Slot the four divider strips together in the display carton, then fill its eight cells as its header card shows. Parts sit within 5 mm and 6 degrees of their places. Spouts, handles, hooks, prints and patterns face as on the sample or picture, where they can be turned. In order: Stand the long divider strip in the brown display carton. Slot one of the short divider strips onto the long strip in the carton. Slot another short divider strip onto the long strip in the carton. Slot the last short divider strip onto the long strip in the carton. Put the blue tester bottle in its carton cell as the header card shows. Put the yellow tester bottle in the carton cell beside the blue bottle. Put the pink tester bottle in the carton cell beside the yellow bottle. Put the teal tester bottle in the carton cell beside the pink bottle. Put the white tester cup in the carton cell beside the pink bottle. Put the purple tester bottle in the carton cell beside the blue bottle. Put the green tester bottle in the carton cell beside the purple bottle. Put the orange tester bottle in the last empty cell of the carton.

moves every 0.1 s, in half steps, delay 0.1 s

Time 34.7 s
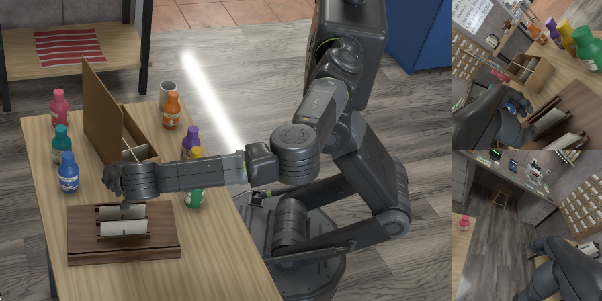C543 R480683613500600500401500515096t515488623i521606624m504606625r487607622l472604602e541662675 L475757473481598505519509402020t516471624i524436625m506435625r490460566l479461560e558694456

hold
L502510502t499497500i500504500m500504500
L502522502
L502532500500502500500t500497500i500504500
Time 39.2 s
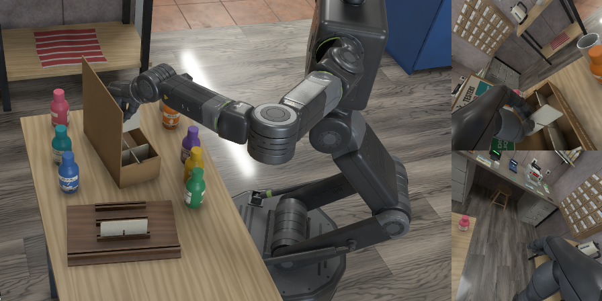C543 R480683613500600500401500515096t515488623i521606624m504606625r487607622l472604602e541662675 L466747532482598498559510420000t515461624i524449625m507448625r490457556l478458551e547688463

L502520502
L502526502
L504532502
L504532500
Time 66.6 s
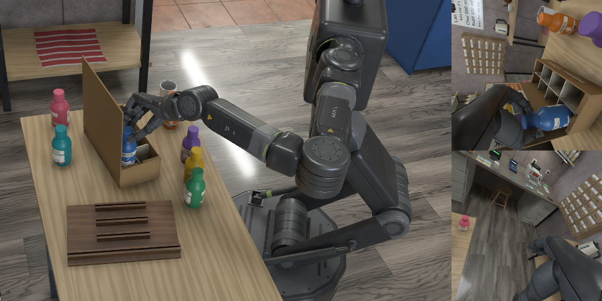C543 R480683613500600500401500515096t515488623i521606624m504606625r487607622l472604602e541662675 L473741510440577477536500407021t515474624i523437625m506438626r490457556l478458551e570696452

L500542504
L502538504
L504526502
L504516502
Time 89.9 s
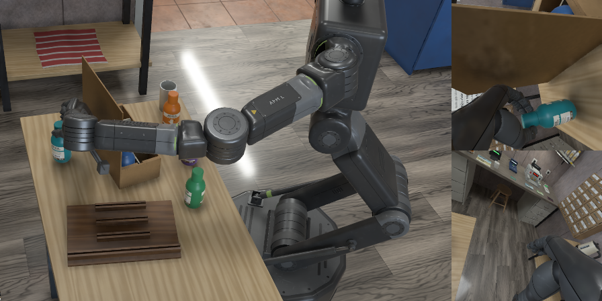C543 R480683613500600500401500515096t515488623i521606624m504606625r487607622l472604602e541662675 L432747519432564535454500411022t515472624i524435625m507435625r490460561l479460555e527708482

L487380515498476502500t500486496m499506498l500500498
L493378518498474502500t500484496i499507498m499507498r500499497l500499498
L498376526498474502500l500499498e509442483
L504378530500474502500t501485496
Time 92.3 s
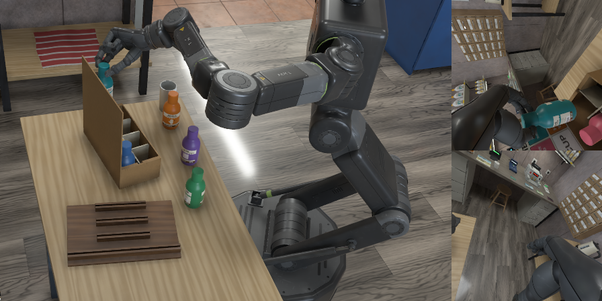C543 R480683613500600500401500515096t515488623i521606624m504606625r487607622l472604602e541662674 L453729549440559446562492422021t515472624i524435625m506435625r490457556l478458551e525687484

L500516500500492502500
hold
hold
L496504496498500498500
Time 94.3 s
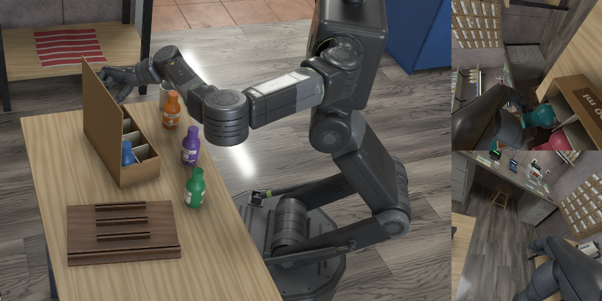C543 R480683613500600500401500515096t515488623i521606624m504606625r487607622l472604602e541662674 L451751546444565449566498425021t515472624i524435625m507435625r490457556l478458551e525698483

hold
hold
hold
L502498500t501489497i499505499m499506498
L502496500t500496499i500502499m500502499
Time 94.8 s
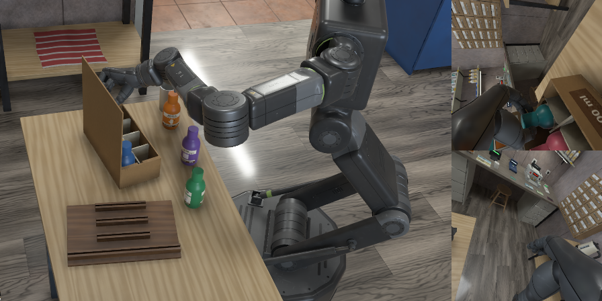C543 R480683613500600500401500515096t515488623i521606624m504606625r487607622l472604602e541662674 L451752546443565449566499425021t514472624i524436625m507436625r490457556l478458551e525699483

Lt500501500i500499500m500499500
Lt500501500i500498500
L502498504t500501500i500498500m500498500
L500494504t500502500i500497500m500498500
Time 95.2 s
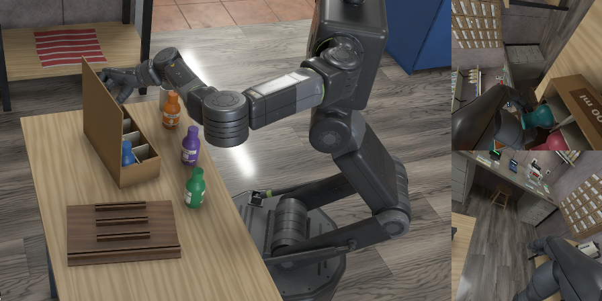C543 R480683613500600500401500515096t515488623i521606624m504606625r487607622l472604602e541662674 L451752546444565449566498425025t514474624i524434625m507434625r490457556l478458551e525698483

L500484504t500506500i500494500m500494500r500501501l500501501
L500468502t501510500i500489500m500489500r500501502
L504452504t501514500i500485501m500484501r500502506l501502505
L507442508502498498500t501512500r500501504l501501504
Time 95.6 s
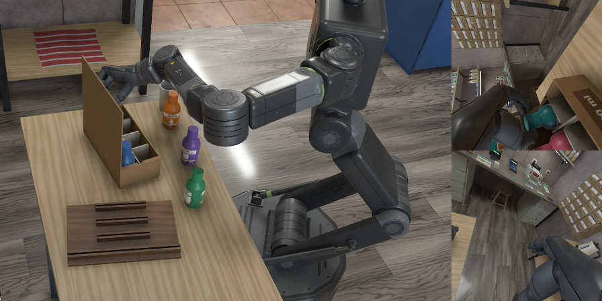C543 R480683613500600500401500515096t515488623i521606624m504606625r487607622l472604602e541662674 L451749546444565449566498425041t515482624i524425625m507425625r490458557l478459552e525697483

L523438521506498492500i500493500m500493500l501501506e498466504
L538442538513496487500t500503500r500502503e493466512
L556448562519494483500r500502503l500501504e487468521
L567462580523492479500r500501503l500500502e478476537
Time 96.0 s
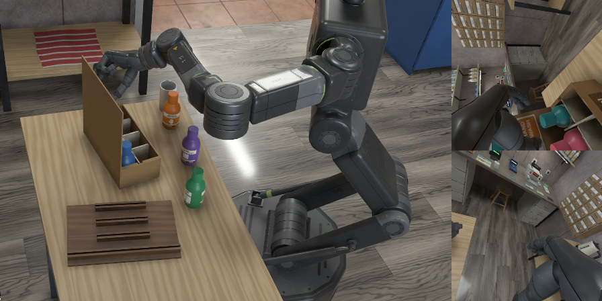C543 R480683613500600500401500515096t515488623i521606624m504606625r487607622l472604602e541662674 L456738551448571452567499426060t515491624i524416625m507416625r490460562l479460558e524691484

L570484591525490478500l500500501
L570508593523490477500r500499501
L571532589523492477500r500499501
L571546579523492477500r500499501
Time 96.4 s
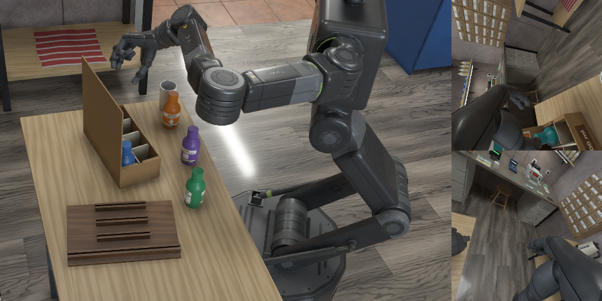C543 R480683613500600500401500515096t515488623i521606624m504606625r487607622l472604602e541662674 L469737568462584461572500430061t515491624i524415625m507416625r490460565l478461559e519691493

L574550563526492476500
L577544547528490476500r500500501e493530512
L576538531528490476500
L571532523527490478500
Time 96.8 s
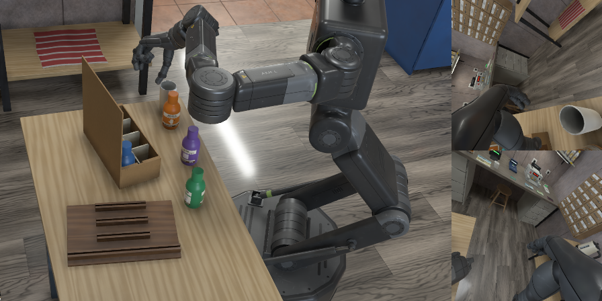C543 R480683613500600500401500515096t515488623i521606624m504606625r487607622l472604602e541662674 L481746579476593473575500434061t515491624i524415625m507416625r490460566l478461559e517695497

L555524514521494481500
L538518508513496487500
L520510505
hold
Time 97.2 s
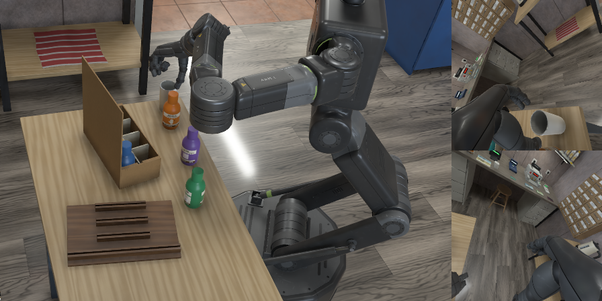C543 R480683613500600500401500515096t515488623i521606624m504606625r487607622l472604602e541662674 L493751582489598485578500437061t515491624i524415625m507416625r490460566l478461559e518700495

hold
hold
hold
L500508500t500495500i499505500m500505500
L500520500
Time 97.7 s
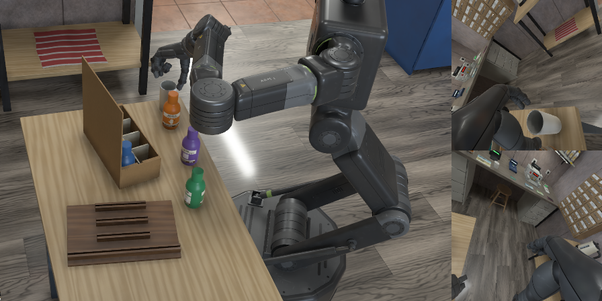C543 R480683613500600500401500515096t515488623i521606624m504606625r487607622l472604602e541662674 L494752583490598486578499438061t515491624i524416625m507416625r490460566l478461559e518701495

L502528500502500500500t500495500i500505500m500505500
L502526500t500496500i500505500m500505500
L502516500t500496500i500505500m500505500
Lt500496500i500505500m500505500
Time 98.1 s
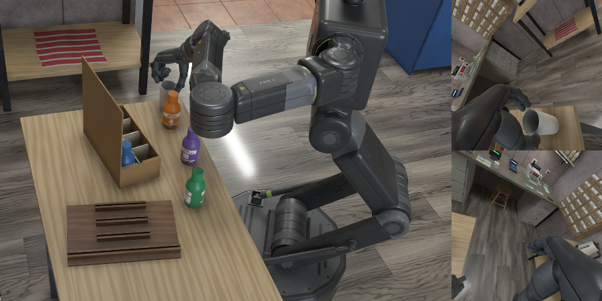C543 R480683613500600500401500515096t515488623i521606624m504606625r487607622l472604602e541662674 L493757583490599487578500438048t515485624i524422625m507423625r490460566l478461559e519704494

Lt500496500i500505500m500505500
Lt500496500i500505500m500505500
Lt500498500i500501500m500501500
Lt500493499i500501500m500501499r500500498l501500499
Lr500500497l501500497
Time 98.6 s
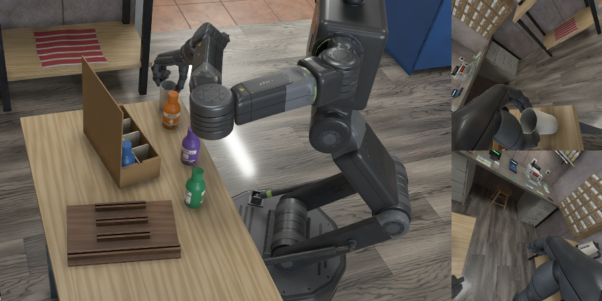C543 R480683613500600500401500515096t515488623i521606624m504606625r487607622l472604602e541662674 L493758583489599487578500438042t515484625i524426625m507427626r490460566l478461559e519704495

Lt501492499i500504499m500504499
L502492500r500500497
L500484500r500500497l500500498
L496468498l500500498
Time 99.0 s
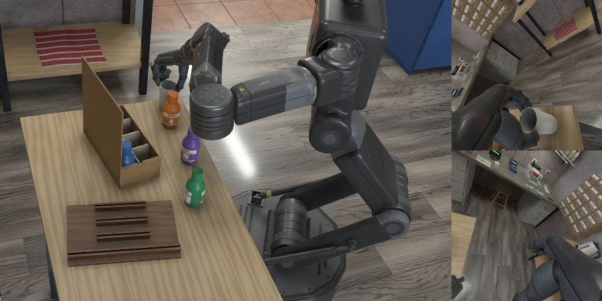C543 R480683613500600500401500515096t515488623i521606624m504606625r487607622l472604602e541662674 L493757583490599487578500438041t515482624i524426625m507427625r490460562l479461557e519704494

L489452491e503468492
L471432476t500493499r500499498l500499498e509456481
L454420461
L446424438
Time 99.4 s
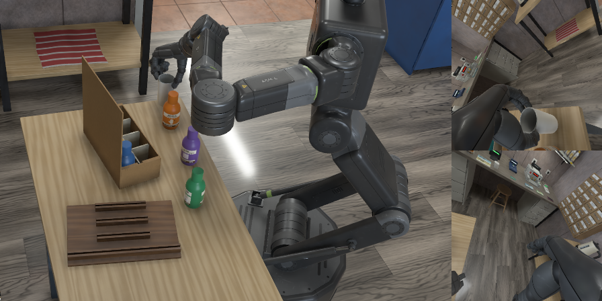C543 R480683613500600500401500515096t515488623i521606624m504606625r487607622l472604602e541662674 L490748580489599487578500438041t515483624i524427625m507427625r490460560l479460554e520697491

L445438420r499499499l500499499
L450456405
L454470399
L460482401500504500500
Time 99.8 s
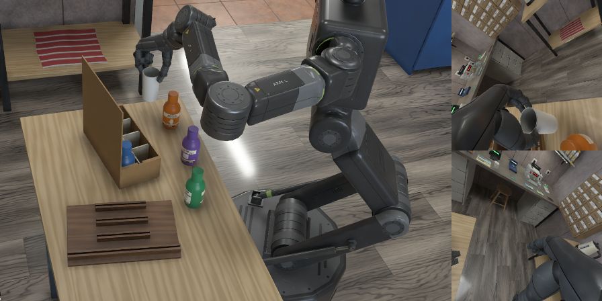C543 R480683613500600500401500515096t515488623i521606624m504606625r487607622l472604602e541662674 L479737565490599487578500438041t515483624i524427625m507427625r490459559l478459553e528694479

L462488405498510500500e552494445
L466498412498516502500
L467502420500520502500
L477510444500520500500
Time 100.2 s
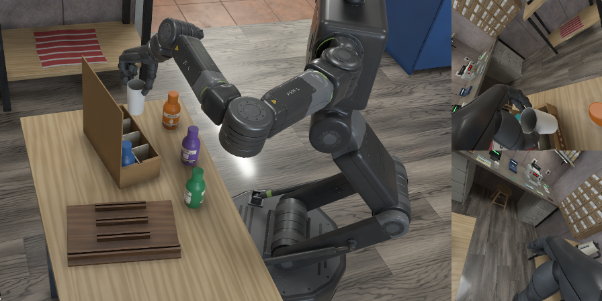C543 R480683613500600500401500515096t515488623i521606624m504606625r487607622l472604602e541662674 L472736547488598487574500432041t515483624i524427625m507427625r490459558l478459553e538694469

L488508469500518500500
L497506490
hold
hold
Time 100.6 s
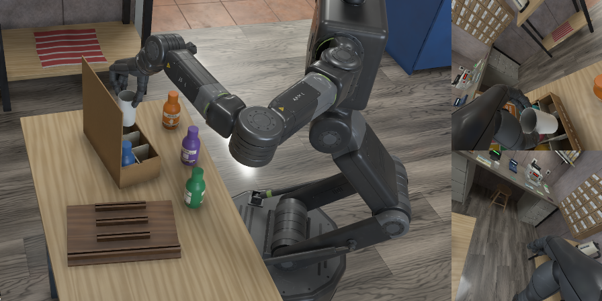C543 R480683613500600500401500515096t515488623i521606624m504606625r487607622l472604602e541662675 L469738541487599489567500425041t515483624i524427625m507427625r490459558l478459553e540695468

hold
hold
hold
L504502500500502502500
L504508500
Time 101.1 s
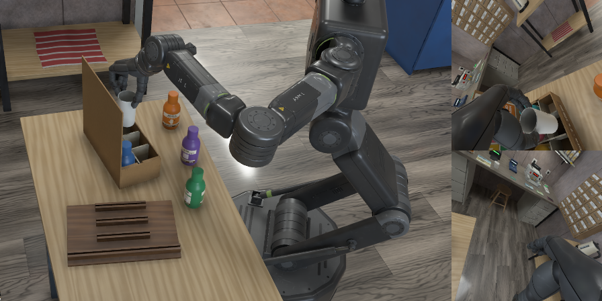C543 R480683613500600500401500515096t515488623i521606624m504606625r487607622l472604602e541662674 L469738541487598489566500425041t515483624i524427625m507427625r490459558l478459553e540695468

L504516500
L502522502498500500500
L502530502
L502536502
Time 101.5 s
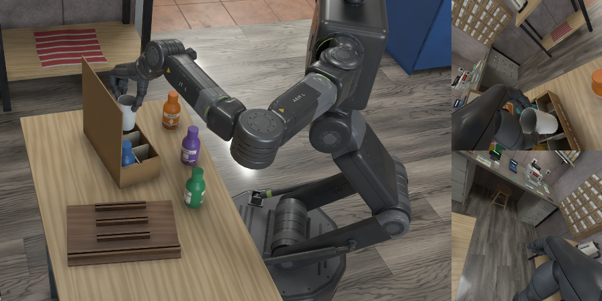C543 R480683613500600500401500515096t515488623i521606624m504606625r487607622l472604602e541662674 L469742540487598488566500425041t515483624i524427625m507427625r490459558l478459553e540697468

L502544500
L504550502
L504550500
L504544502
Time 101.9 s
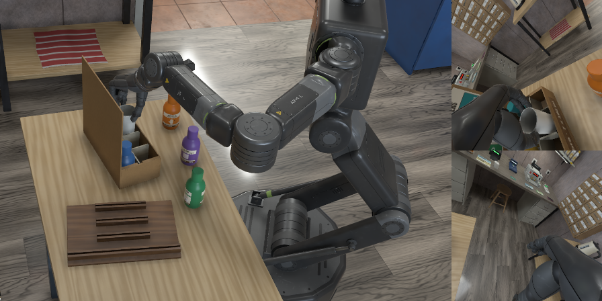C543 R480683613500600500401500515096t515488623i521606624m504606625r487607622l472604602e541662674 L469752540487598488566499425041t515483624i524427625m507427625r490459558l478459553e540700468

L500530502
L502522502
hold
hold
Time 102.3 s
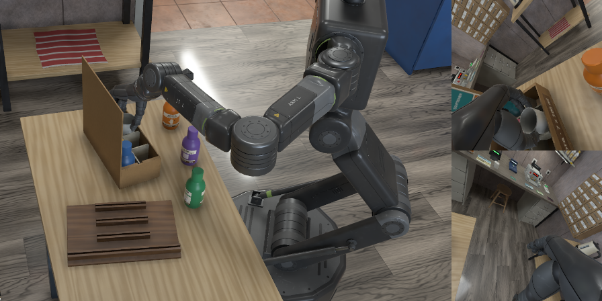C543 R480683613500600500401500515096t515488623i521606624m504606625r487607622l472604602e541662674 L469757540487598488566500425041t515483624i524427625m507427625r490459558l478459553e540701468

hold
Lt501494500i499503500m500503500
L502496500t500498500i500501500m500501500
Lt500501500i500499500m500499500
L502498500t500501500i500499500
Lt500502500i500498500m500498500
L502496502t500502500i500497500m500497500
L502484502t500505500i500494500m500493500r500500501l500500501
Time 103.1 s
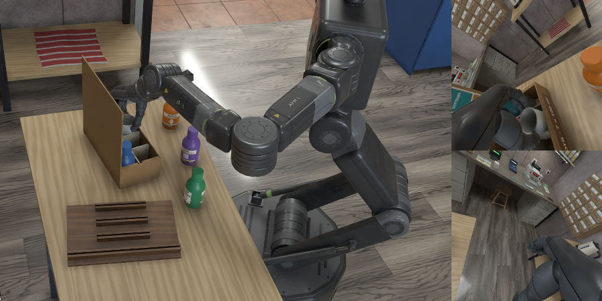C543 R480683613500600500401500515096t515488623i521606624m504606625r487607622l472604602e541662674 L469757540487598488566500425046t515485625i524424625m507424625r490459558l478459553e540702468

L502470502t500504500i500494500m500493500r500502503
L510452501500504500500l501503503
L522442497502508498500r501502503l501502504e513476489
L547432489502518494500r500500502
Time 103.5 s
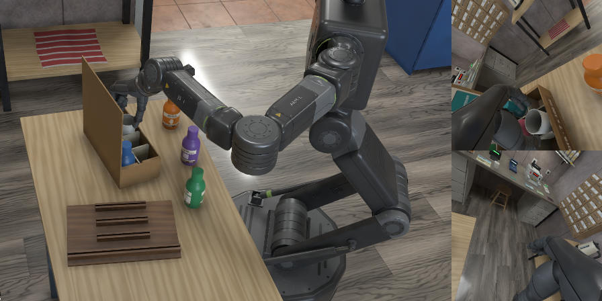C543 R480683613500600500401500515096t515488623i521606624m504606625r487607622l472604602e541662674 L470749540487598489564500423056t515489625i524418625m507418625r490461562l479461556e541699467

L571434482505526490500r500500502l500500502
L594446476505534488500r500500502l500500502
L608470473505538488500r500500502
L614494473507540488500l500500502
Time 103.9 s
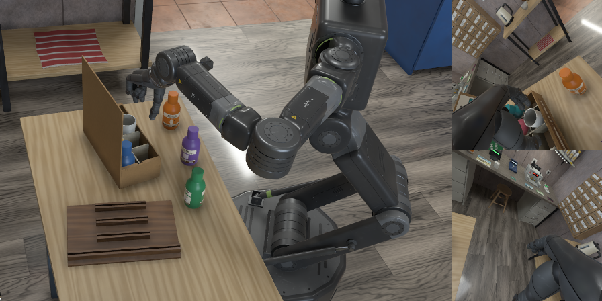C543 R480683613500600500401500515096t515488623i521606624m504606625r487607622l472604602e541662674 L486740536491599493548499412056t515489625i524418625m507418625r490461564l478461559e552696460

L616514475507538486500r500499501
L607524481507536486500r500499501
L595524486505532488500r500499501
L571518492503524492500
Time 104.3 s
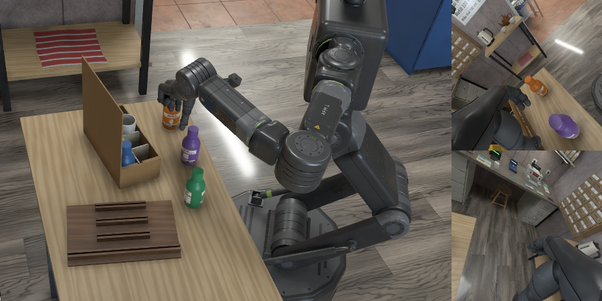C543 R480683613500600500401500515096t515488623i521606624m504606625r487607622l472604602e541662674 L506743532497600499526500404056t515489625i524418625m507418625r490460566l478461560e565697454

L546510497502514494500
L524506502500508496500
hold
hold
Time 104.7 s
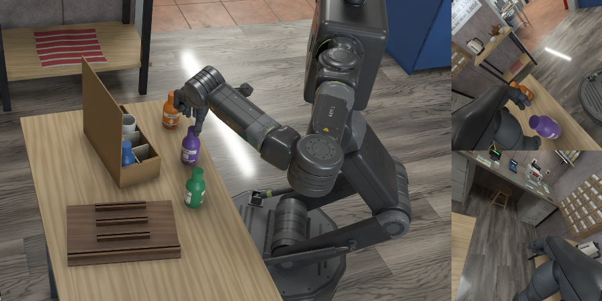C543 R480683613500600500401500515096t515488623i521606624m504606625r487607622l472604602e541662675 L512745531500600500519500402056t515489625i524418625m507418625r490460566l478461560e568697453

hold
L500508502t500497500i500503500m499503500
L500520502t500495500i500505500m499505500
L502530500m500505500
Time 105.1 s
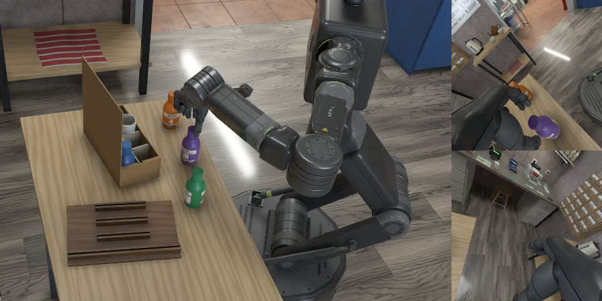C543 R480683613500600500401500515096t515488623i521606624m504606625r487607622l472604602e541662675 L512747531500600500519500402051t515487625i524421625m506420626r490460566l478461560e568697453

L502530500t500496500i500505500m500505500
L502518500500498500500t500496500i500505500m500505500
L502506502t500496500i500505500m500505500
Lt500496500i500505500m500505500
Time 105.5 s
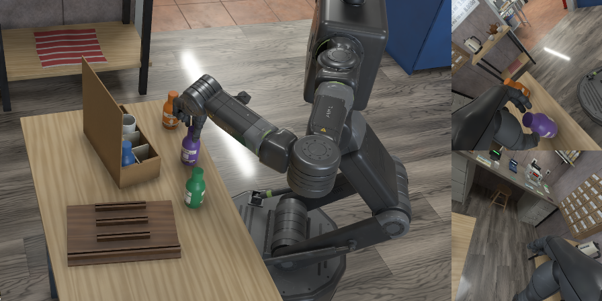C543 R480683613500600500401500515096t515488623i521606624m504606625r487607622l472604602e541662674 L512751531500600500520500402042t515483625i524426625m506426626r490460566l478461560e568697453

Lt500495500i500505500m500505500
L502498502t500495500i500505500m500505500
Lt500495500i500505500m500505500
Lt500495500i500505500m500505500
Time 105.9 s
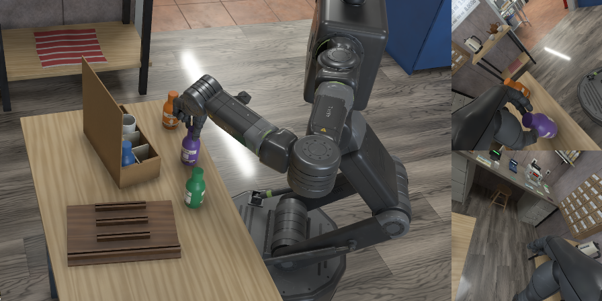C543 R480683613500600500401500515096t515488623i521606624m504606625r487607622l472604602e541662674 L512751531500600500520500402029t515477625i524433625m506433626r490460566l478461560e568697453

Lt500495500i500505500m500505500
Lt500494500i500505500m500506500
Lt500498499i499501499m500501499
Lt500492498i499503499m500503498r500500499l501500499
Lt501486496i498505498m500505497r500500497l501500497
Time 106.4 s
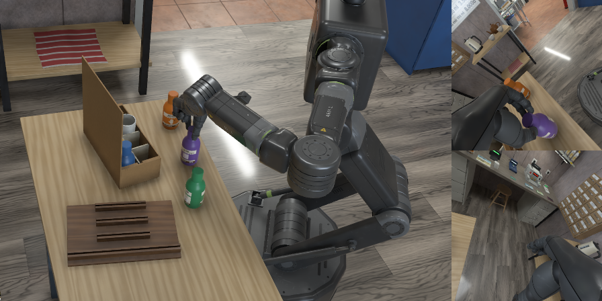C543 R480683613500600500401500515096t515488623i521606624m504606625r487607622l472604602e541662674 L512751531500600500520500402023t515474625i524436625m506436626r490460566l478461560e568697453

L502492502t501483495i499508498m500508497
L500482502r500500497l501500497
L496462500i499509498r500500497l501500497
L486444493
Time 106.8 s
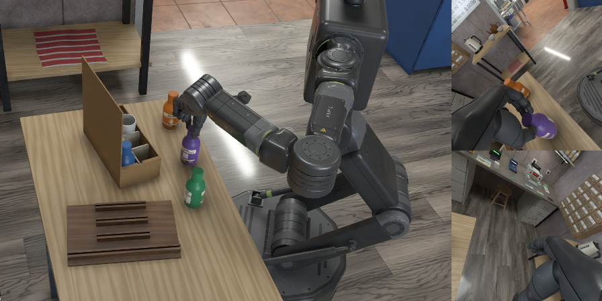C543 R480683613500600500401500515096t515488623i521606624m504606625r487607622l472604602e541662674 L512750531500600500520500402020t515472624i524436625m506436625r490460562l479461556e568697453

L467424482m499509497r500500497l500500498
L446414472500500502500r500500497l500500498
L426416463500500504500
L419430457499500508500m500508497r500499498l500499498e463488512
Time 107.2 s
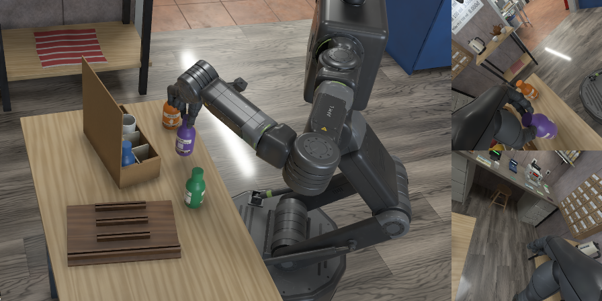C543 R480683613500600500401500515096t515488623i521606624m504606625r487607622l472604602e541662675 L504736527500600500520500402020t515472624i524437626m506437625r490460559l479461554e564696454

L421456457499500514500e471486510
L428480459501500520500
L452502471501500520500r499499499l500499499
L475508484499500518500
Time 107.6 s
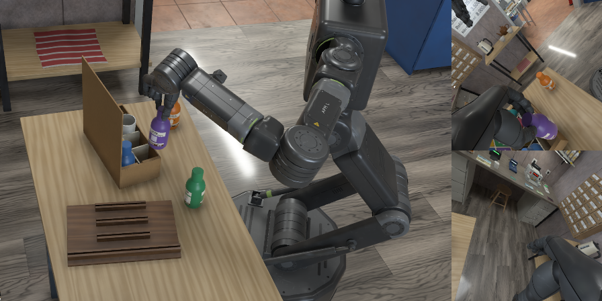C543 R480683613500600500401500515096t515488623i521606624m504606625r487607622l472604602e541662675 L489729519490600501520502402020t515472624i524437626m506437625r490459557l479460552e560695456

L492506496
L500502500500498506500r500499499l500499499
L502498502
L502498502500500502500
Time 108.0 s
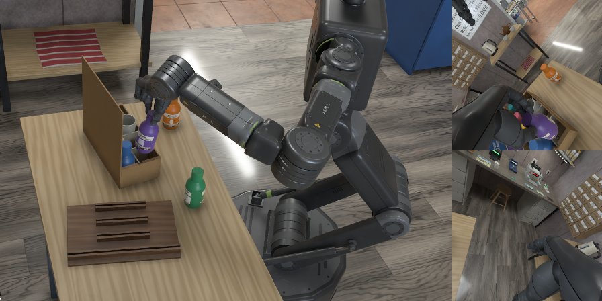C543 R480683613500600500401500515096t515488623i521606624m504606625r487607622l472604602e541662675 L486731518484599500520503402020t515472624i524437626m506437626r490458556l478458551e562695455

hold
hold
L504504500502500502500
L506512500504500502500
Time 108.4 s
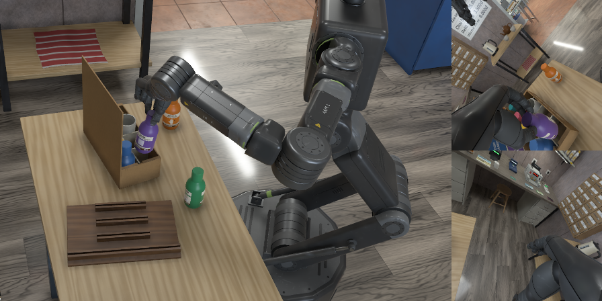C543 R480683613500600500401500515096t515488623i521606624m504606625r487607622l472604602e541662675 L486731518483599500520503402020t515472624i524437626m506437626r490458556l478458551e562695455

L506518500504500502500
L504516502
L510512501
L512506499
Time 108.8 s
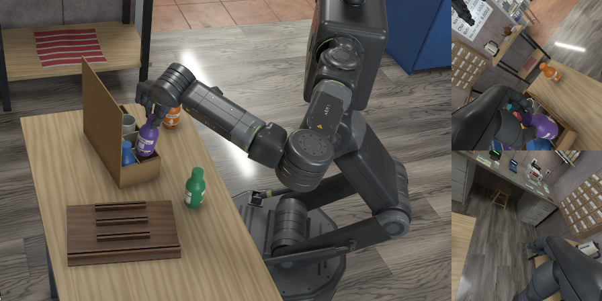C543 R480683613500600500401500515096t515488623i521606624m504606625r487607622l472604602e541662675 L487735518483598502520506402020t515472624i524437626m506437626r490458556l478458551e563696454

L504506498500500494500
L492512499501502486500
L480522503499502478500
L476530502499502478500
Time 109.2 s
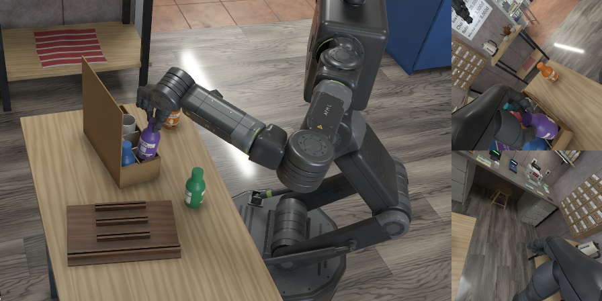C543 R480683613500600500401500515096t515488623i521606624m504606625r487607622l472604602e541662675 L487737517488599503520505402020t515472624i524437626m506437626r490458556l478458551e560696456

L480538503499500484500
L490544501499500490500
L500542502
L504536500
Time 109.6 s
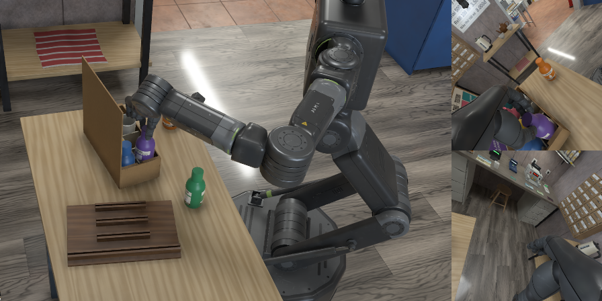C543 R480683613500600500401500515096t515488623i521606624m504606625r487607622l472604602e541662675 L484745517499600502520502402020t515472624i524437626m506437626r490458556l478458551e555698458

L502524502
L502516502
Lt502485496i498508497r500499500
hold
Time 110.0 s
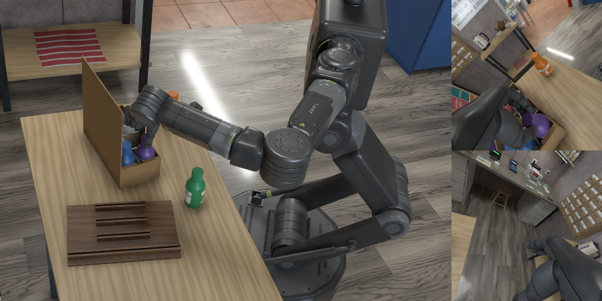C543 R480683613500600500401500515096t515488623i521606624m504606625r487607622l472604602e541662675 L484750517499600502520502402020t515472624i524437626m506437626r490458556l478458551e555699458

hold
Lt502488497i499506498m500506497
L502496502t501496499i500502499m500502499
Lt500501500i500499500m500499500
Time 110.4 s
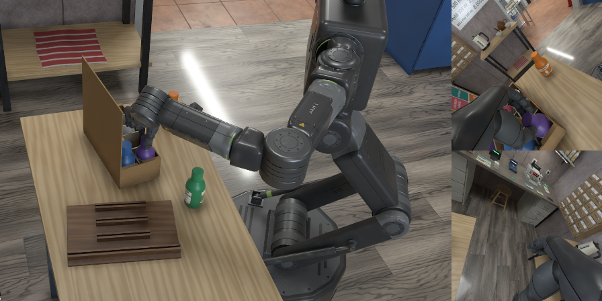C543 R480683613500600500401500515096t515488623i521606624m504606625r487607622l472604602e541662675 L484750517498600502520502402021t515473624i524437625m506436625r490457556l478458551e555699458

Lt500501500i500499500m500499500
Lt500502500i500498500m500498500
L502496500t500502500i500498500m500498500
L502486500t500505500i500493500m500493500r500501501l500501501
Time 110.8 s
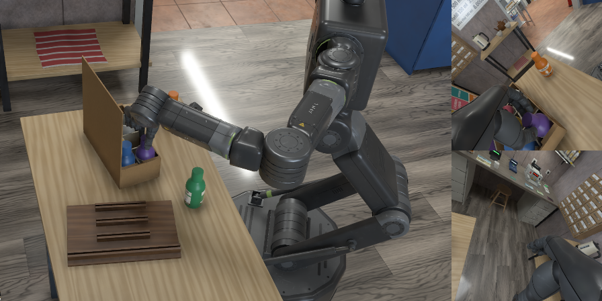C543 R480683613500600500401500515096t515488623i521606624m504606625r487607622l472604602e541662675 L483750517498600502520502402026t515475624i524434625m506434626r490457556l478458551e555699458

L502474500t500508500i500490500m500490500r500500503
L508458499t500505500i500492500m500492500r500501504l501502505
L516448493500500502500t500503500r500503504l501501504
L535444480498500506500r500502506l501501506
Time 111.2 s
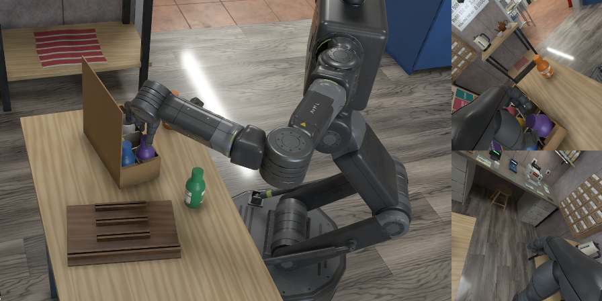C543 R480683613500600500401500515096t515488623i521606624m504606625r487607622l472604602e541662675 L484744517498600502520502402041t515481624i524425625m506425626r490459560l478460555e556698458

L554448465497500508500
L575462451495500510500l500501504
L586482443495500510500r500500502l500500502
L592506442495500510500l500500501
